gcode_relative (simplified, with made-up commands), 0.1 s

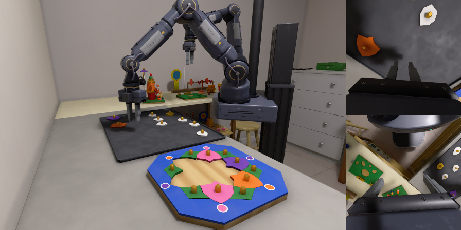R 342 -91 281, 0 0 -100, 0 100 0, 110. L 458 466 66, 0 0 -100, -99 17 0, 28. Base. Camera 56 1183 304, 29 -92 -27, -95 -30 -2

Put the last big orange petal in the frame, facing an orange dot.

T1 G91 G1 X0.0 Y-0.3 Z0.0
T2 G91 G1 X21.3 Y-9.8 Z0.0 A0.0 B-0.1 C0.3 S27.9
